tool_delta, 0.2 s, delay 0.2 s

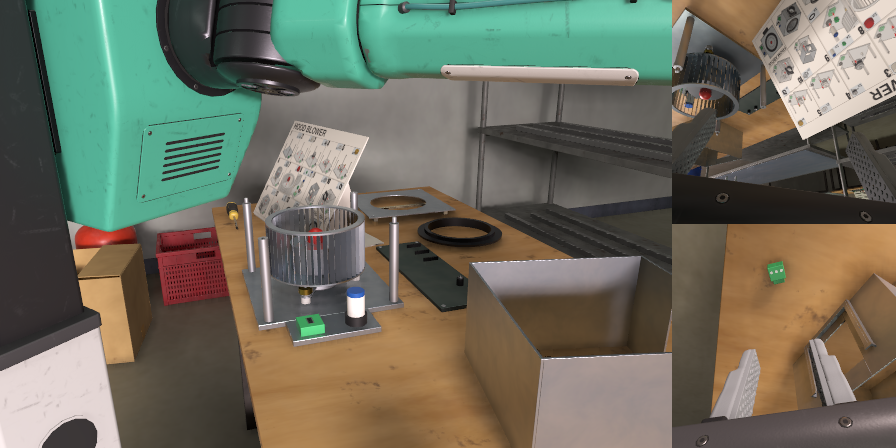R 598 239 524, -21 95 23, -75 -1 -66, 42. L -249 55 1279, 56 79 -23, 56 -16 81, 110. Base. Camera 439, -1 30 95, 100 3 0

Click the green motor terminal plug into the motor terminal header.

R531498592500500500500 L500500500 B500500500
